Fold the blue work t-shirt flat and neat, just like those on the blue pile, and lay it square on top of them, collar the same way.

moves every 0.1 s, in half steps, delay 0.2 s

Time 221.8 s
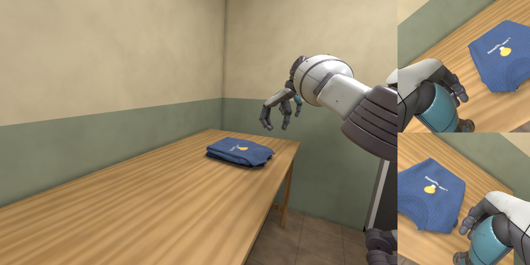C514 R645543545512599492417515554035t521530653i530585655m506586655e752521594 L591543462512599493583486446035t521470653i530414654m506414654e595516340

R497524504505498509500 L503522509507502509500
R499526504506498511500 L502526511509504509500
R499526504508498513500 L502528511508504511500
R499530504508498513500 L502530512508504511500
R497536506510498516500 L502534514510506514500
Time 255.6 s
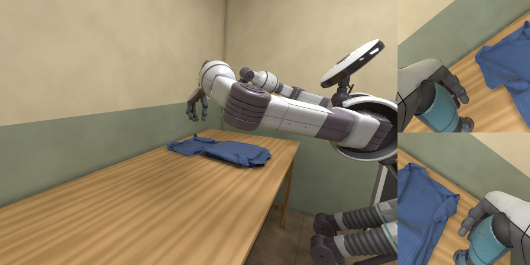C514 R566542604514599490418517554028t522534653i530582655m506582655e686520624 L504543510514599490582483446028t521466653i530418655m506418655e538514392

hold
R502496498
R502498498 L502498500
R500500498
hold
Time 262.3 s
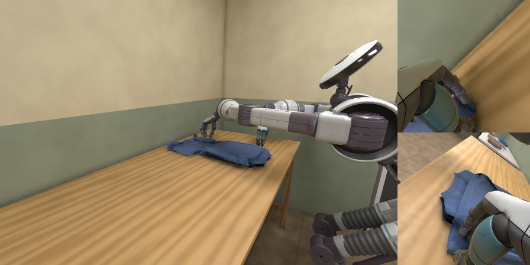C514 R615598573500600500442500419028t522534653i530582655m506582655e734548625 L521599629489598484583500445028t521466653i530418655m506418655e571539509

hold
hold
R500504500 L498504502t500498500i500503500m500502500
R500510500 L495508503i500502500m500501500
R500514500 L493512503t501492499i500505499m500503499
R500516502 L493514503t500497500i500502500m500503500
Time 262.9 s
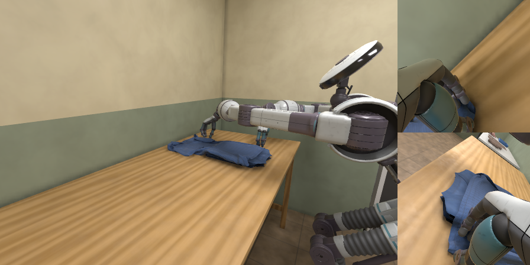C514 R615598573500600500442500419028t522534653i530582655m506582655e735549625 L521599629489598484583500445026t521465653i530420655m506419655e572539510

R500518502 L493516503t500494499i500505499m500503499
R502518500500500498500 L493514503t499502500i500499500m500501500
R502514500 L493512503500500498500i500499500
R500510500 L493510503
R500506502 L496506501500500500500
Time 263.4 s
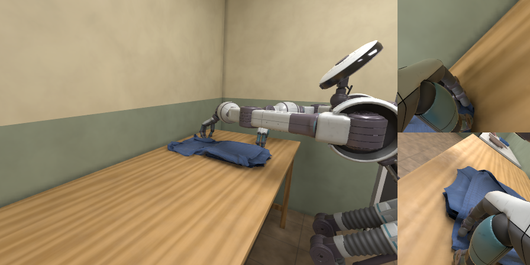C514 R615603573500600500442500419028t522534653i530582655m506582655e735550625 L519603630489598484583500445018t521461653i530423654m506422654e574542511

hold
R500500500
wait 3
R500502500 L500502500
R500504500 L500504500
R500506500 L500506498
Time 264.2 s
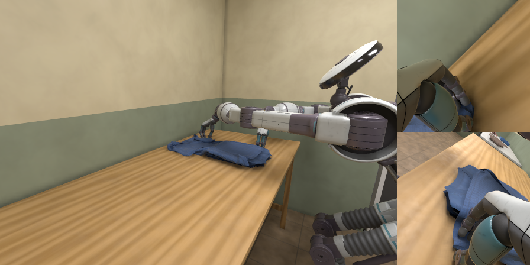C514 R615604573500600500442500419028t522534653i530582655m506582655e734550625 L518604630490598484583500445020t521463653i530422654m506422654e575543512

L498506498
R500504500 L498506500
R500506500m500499500 L500506500
hold
L498506500
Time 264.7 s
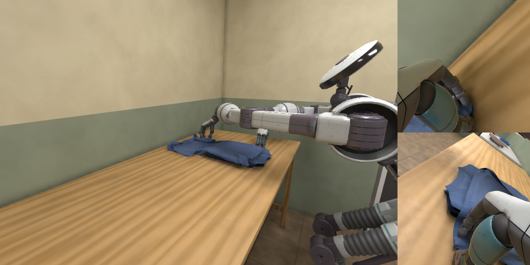C514 R615605573500600500442500419028t522534653i530582655m506582655e735551625 L518605630490598484583500445020t521463653i530422654m506422654e575544512

R500504500
Rm500501500 Lm499499501
hold
R498504500 Li500499501
Lm500499501
R500504500
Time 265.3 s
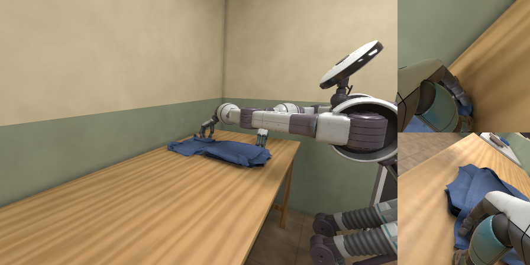C514 R615606573500600500442500419027t522534653i530581655m506581654e735551625 L518605630489598484583500445020t521463653i530423654m505422655e575544512

Ri500501500
Rm500502501 Lm501499500
Li501498500
hold
R498504500t500502500i500498500m500499500 Lt500499500i500502500m500502500
Rt500506500i500495500m500495500 Lt500496500i500504500m500505500
R498504498i500495500m500495500
R496504497t500505500i500495500m500495500 L498508502t500496500i500505500m500505500
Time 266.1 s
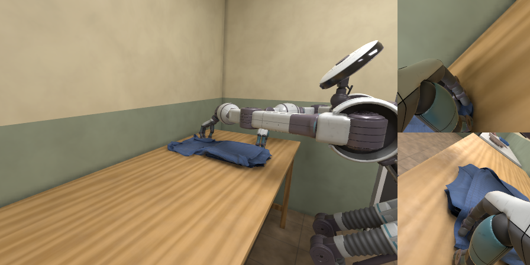C514 R615606573500600500442500419026t522535653i530581655m506581654e735551625 L518605630489598484583500445019t521462653i530423655m506423654e575544512

Rt500505500i500495500m500495500 Lt500496500i500505500m500505500
R498504500t500505500i500495500m500495500 Li500505500m500505500
R498506500t500505500i500494500m500495500 L500508502t500496500i500506500m500505500
R498506500t500505500i500494500m500495500 Li500506500m500505500
R498504500t500505500i500494500m500495500 L500508502t500496500i500507499m500505499
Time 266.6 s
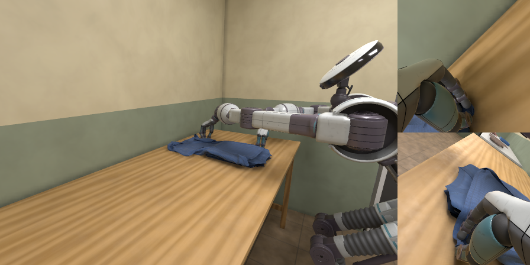C514 R614606572500600500442500419009t522543654i530573655m506572655e734551625 L518605630489598484583500445006t521456653i530429655m506431655e575544512

R498506500t499505500i500494500m500494500 Lt500496500i500508499m500506500
R498506500t499506500i500493500m500494500 L500506502t500496500
R498506500t500506500i500493499m500494500 L500506502t500495500
R498506500t500505499i500496499m500498499 Lt500494500m500503499
Rt501513496i499492497m501496498 L500506502t500497499i500503499m500502499
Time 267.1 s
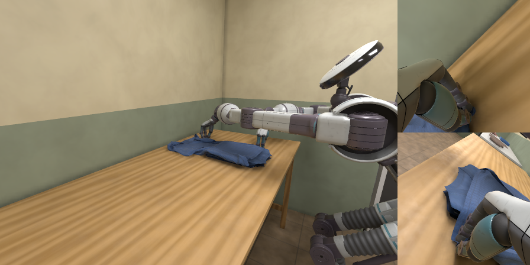C514 R614606572500600500442500419000t521547655i530566656m506565655e733551625 L517605630490598484583500445000t521453654i530437655m506437656e576544513

R500504500t502521493i499487495m501494497 Lt501489497i499507498m500505498
Rt502525491i499484494m501492497 L498506500t502482494i499511496m500507497
R500506502m500492496 L498506500t503478492i499513495m501509496
Lt503478492
hold
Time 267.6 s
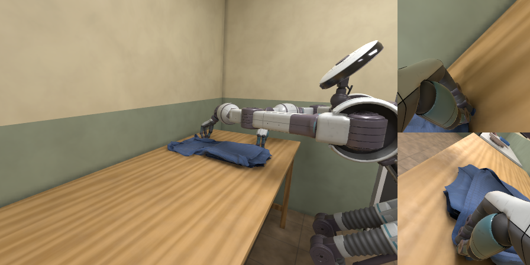C514 R614606572500600500442500419000t521548655i530563655m506563655e733552625 L517605631490598484583500445000t521452654i530440654m505438655e577544514

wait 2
R500504502
R502496502 L500498500502500498500
R502488502 L500488500
R504478501 L500478500505500497500
R504470501 L504470501507500497500
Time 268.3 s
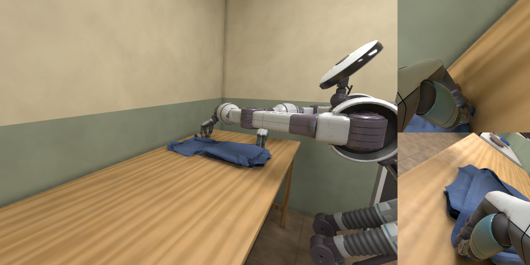C514 R614605572500600500442500419000t520549654i530562655m505563655e733551625 L517605630490598485583500445000t521452654i530441654m506438656e576544513

R504466503 L502466500507500497500
R504468503 L500468500505500495500
R504474503 L500474500505500495500
R504480501 L502480500
L502490500502500498500
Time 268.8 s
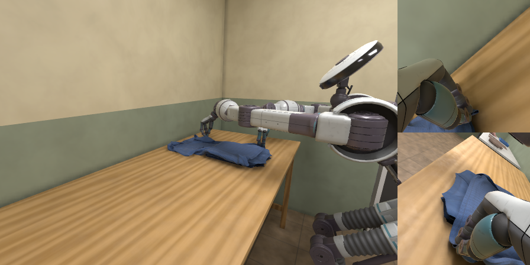C514 R615597572500600500442500419000t520549654i530562655m505563655e734549625 L518597631493599490583500445000t521452654i530441654m506438656e572540510

hold
R500500502
hold
R500500500 L500500500
hold
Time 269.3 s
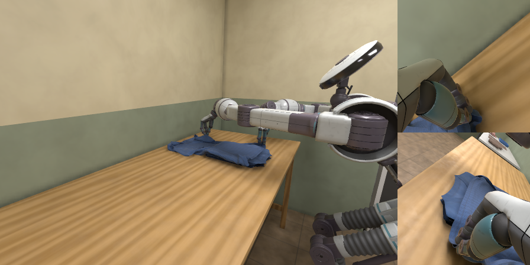C514 R616595573500600500442500419000t520549654i530562655m505563655e735549625 L518595631494599491583500445000t521452654i530441654m506438656e570539508

R500498498 L500492500
R499492496 L500482500
R499488494502500498500 L500470500
R499486492 L500462498
R498482489504500499500 L500454498502500498500e495472495
R496482487504500499500 L500450498504500499500e491468493
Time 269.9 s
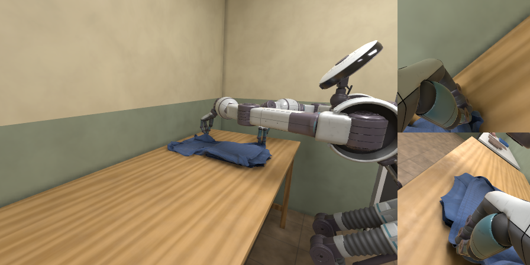C514 R615594572501600501442501419000t520549654i530562655m505563655e734548625 L518591631494599491583500445000t521452654i530441654m506438656e570538508

R494482485505500497500 L500446498505500497500
R495484483505500497500 L500446498505500497500
R493484483505500497500 L497446495505498497500
R493486481505500497500 L494448489507498495500
R491486478505500497500e471490505 L489450480509500493500
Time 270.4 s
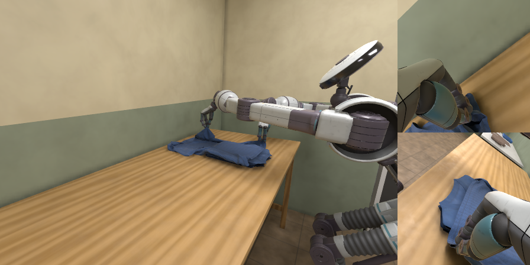C514 R614589568503600505442506419000t520549654i530562655m505563655e729547626 L518577631496600495583500445000t521452654i530441654m506438656e569530506

R489488478505500497500e469488505 L484454471509500493500e463480456
R487490480505500497500 L481462467507500493500e464482458
R489492482505500497500 L479464468507500493500e467486454
R492496485 L482474471507500493500
R492496487502500498500 L484478475507500495500
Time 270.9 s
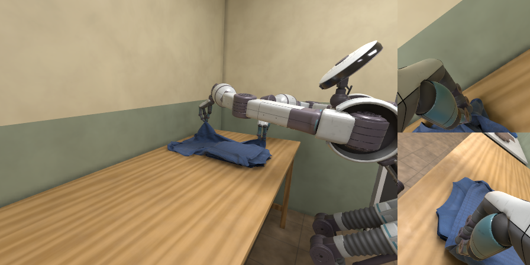C514 R612585563506599509442511419000t520549654i531562655m505563655e721545627 L515564625501600502584500445000t521452654i530441654m506438656e561525497

R495496491 L489484482
R499500496 L495494491502500498500
hold
hold
hold
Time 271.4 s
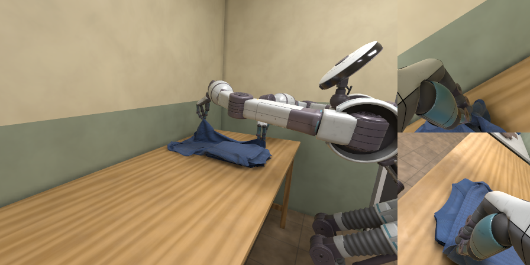C514 R610584560508599511442514419000t520549654i531562655m505563655e716545628 L512559619505600507584500445000t521452654i530441654m506438656e555524489

hold
hold
L498500500
hold
hold
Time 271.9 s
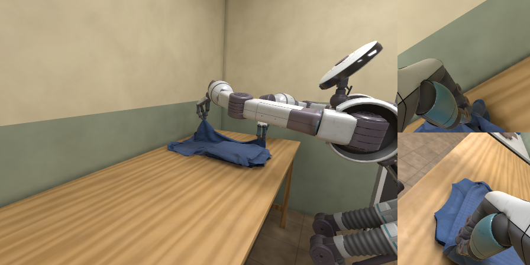C514 R610585560508599511442513419000t520549654i531562655m505563655e716545628 L512559620505600507584500445000t521452654i530441654m506438656e555524489

hold
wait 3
R499500496502500498500 L494500489502500498500
R495500493505500497500 L487502478
R492500489505500497500 L479502468505500497500
R492500487505500495500 L477504466507502495500
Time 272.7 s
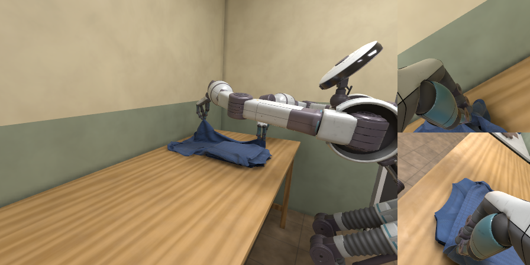C514 R610585560508599512443515419000t520549654i531562655m505563655e716545628 L511560618505600508584500445000t521452654i530441654m506438656e554524488

R492500487505500495500 L474506461507502495500
R490498486507500495500 L472510459507500493500e470512447
R490498484509500495500 L471512455509500493500
R489500482509500495500 L469512453509500493500
R489502482509500493500 L467518450509500493500
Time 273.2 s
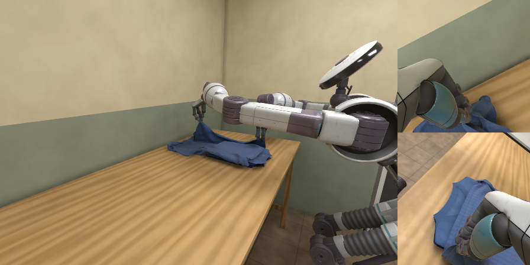C514 R608584557513598517443521420000t520549654i531562655m505563655e708544628 L505561608509599514583500445000t521452654i530441654m506438656e546528476

R489502480509500493500 L467520452509500493500
R489504480509500493500 L467526452509500491500e476524437
R487506480509500493500 L467534452509500491500e479532440
R487510480509500493500 L469540453509500493500e481536440
R487512482511500494500 L469544455509502493500
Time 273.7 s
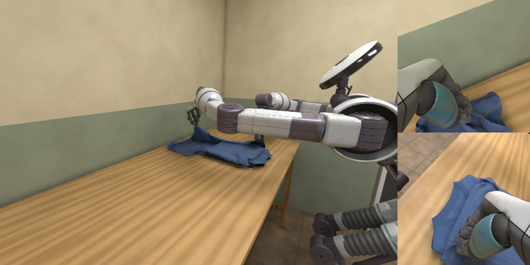C514 R605585552518595526445532423000t520549654i531562655m505563655e696542627 L496567595515596523584500445000t521452654i530441654m506438656e538535459

R490514484511500492500 L470548457509500493500
R490510484509500493500 L474546461509500493500
R490512484507500495500 L477548466509500493500
R492512487507500495500 L482546471507500493500
R494512489507500495500e469492491 L484544473507500495500
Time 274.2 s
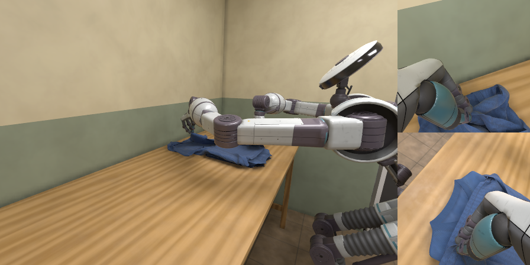C514 R602588547524591534447542426000t520549654i531563655m505563655e683541625 L489579584520593531583500445000t521452654i530441654m506438656e534545445

R494512489507500497500 L483542477507500495500
R496514489505500497500 L487540480507500495500
R497512493505500497500 L490536484507500497500e500520478
R497510495505500497500 L492532489505500497500
R497508495 L493524491
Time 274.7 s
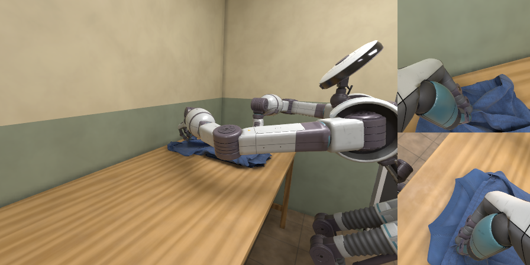C514 R601592544528588539449548429000t520549654i531563655m505563655e675540623 L485591578525589537583500445000t521452654i530441654m506438656e534555436

L497516493502500498500
R500502500
hold
hold
hold
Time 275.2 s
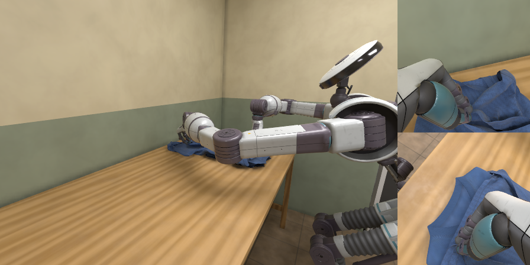C514 R601593544529587541450550429000t520549654i531563655m505563655e673541622 L484595576526588539583500445000t521452654i530441654m506438656e534558433

hold
hold
hold
L500500500
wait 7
R497500495 L500504500
R496500489 L498508502
R492500485 L498510502
R491502482 L498512502
R489502480 L500514502
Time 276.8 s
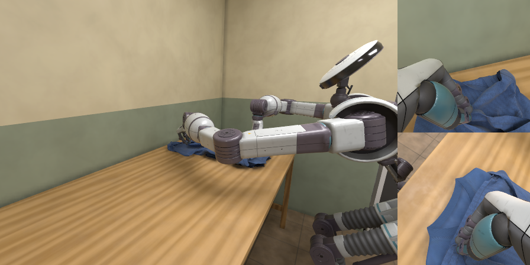C514 R600593543529587541450550429000t520549654i531563655m505563655e672541622 L484596576526588539583500445000t521452654i530441654m506438656e534558433

R489502478 L500514502
R489504480 L500514502
R491508482 L500514502
R492508487 L500512502
R494504489 L498508502
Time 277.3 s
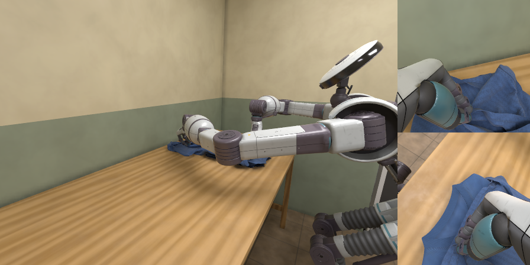C514 R597594537529587541450550429000t520549654i531563655m505563655e666541619 L483599577526588539583500445000t521452654i530441654m506438656e534560434

R497502493
hold
hold
hold
hold
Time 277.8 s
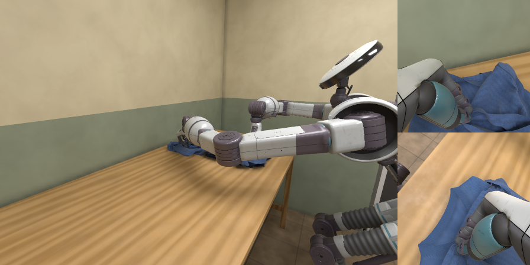C514 R596595535529587541450550429000t520549654i531563655m505563655e663542618 L483601577526588539583500445000t521452654i530441654m506438656e535561435

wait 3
Rt503519493i499490496m501496497 Lt503482493i499506497m500505496
Rt502502497i499504499m501507499 Lt502496497i500493501m499493498
Rt501485499i499517501m501513500 Lt501511499i500484502m500487500
Rt501480500i499520501m501518500 Lt501516500i501480500m500483500
Rt501481501i500519500m500516501 Lt500515501i500486499m500486500
Rt500491500i500514499m500515501 Li499492500
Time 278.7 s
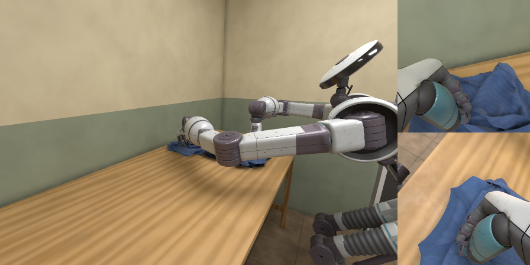C514 R596595535529587541450550429001t520547653i530569655m506570654e663542618 L483601577526588539583500445000t521452652i530433655m506432654e535561435

Rt500498500i500513499m500513501 L500502502498500500500i499497500
Ri500511500m500512501
Ri500509501m500511502 Li500499500
Ri500508502m499510503 L498500498
R498506498m499510503 L498498498
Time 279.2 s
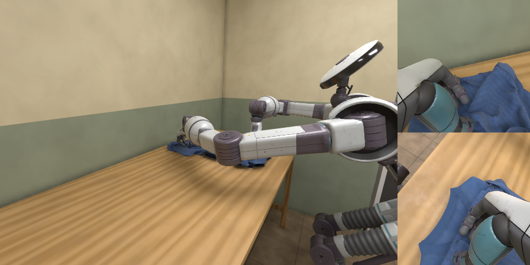C514 R596594535529587540449550429034t521530653i530585653m506583652e663542618 L483601577526588539583500445028t521467653i530418654m506418654e535561435

R497504495 L496496497
R495500493i500507502m499510503 L495494495
R495496491m500509503e487488494 L493492493
R495494491i500505502 L495486491498500502500
R497492493498500502500i500502501m500504502 L498478489495500503500
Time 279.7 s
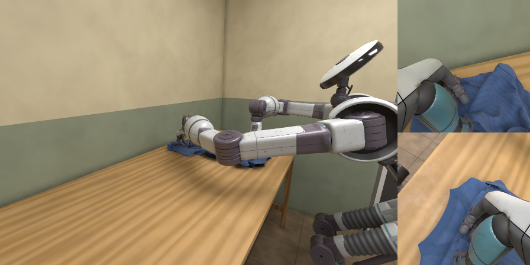C514 R596593535529587540449549429037t521530653i530588654m505588654e663541618 L483600577526589539583500445029t521467653i530418655m506418654e534560435

R497486495495500503500i500500501m500502501 L498470488493500505500e495470493
R496482497493500505500i500496499m500499500 L501466484491500507500
R495480495491500507500i500494499m500494499 L501460480489500508500
R495478493489500508500m500493498 L502460476486500510500
R495476493487500508500 L502456474486500510500
